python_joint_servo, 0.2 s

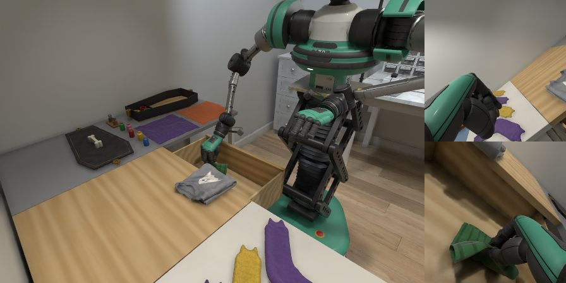R joints 2 54 -43 95 -11 -29 74, 408 -302 664, 14 0 -99, 99 1 14, 0, tips 14 37 125, 21 50 126, 4 51 126, -13 47 122, -28 49 109. L joints 92 58 -122 134 -15 -66 108, 469 117 965, 57 -10 -82, -80 14 -58, 0, tips 21 -44 80, 17 -47 124, 6 -44 74, -10 -40 66, -23 -38 60. Torso joints 303. Base. Camera 1037 405 1330, -58 -64 -50, -72 69 -5
right.servo_j([0.033, 0.948, -0.756, 1.650, -0.199, -0.499, 1.299])
right.gripper.move(0.000)
right.move_thumb(0.014, 0.037, 0.125)
right.move_index(0.021, 0.050, 0.126)
right.move_middle(0.004, 0.051, 0.126)
right.move_ring(-0.013, 0.047, 0.122)
right.move_little(-0.028, 0.049, 0.109)
left.servo_j([1.599, 1.014, -2.125, 2.333, -0.270, -1.157, 1.877])
left.gripper.move(0.000)
left.move_thumb(0.021, -0.044, 0.080)
left.move_index(0.017, -0.047, 0.124)
left.move_middle(0.006, -0.044, 0.074)
left.move_ring(-0.010, -0.040, 0.066)
left.move_little(-0.023, -0.038, 0.060)
torso.move(0.303)
base.move(0.000, 0.000, 0.000)

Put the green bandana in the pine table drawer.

right.servo_j([0.085, 0.934, -0.801, 1.604, -0.130, -0.496, 1.251])
right.move_thumb(0.017, 0.059, 0.118)
right.move_index(0.019, 0.040, 0.122)
right.move_middle(0.004, 0.047, 0.123)
right.move_little(-0.028, 0.050, 0.109)
left.move_index(0.017, -0.048, 0.124)
left.move_middle(0.006, -0.043, 0.075)
left.move_ring(-0.010, -0.040, 0.067)
left.move_little(-0.022, -0.039, 0.060)
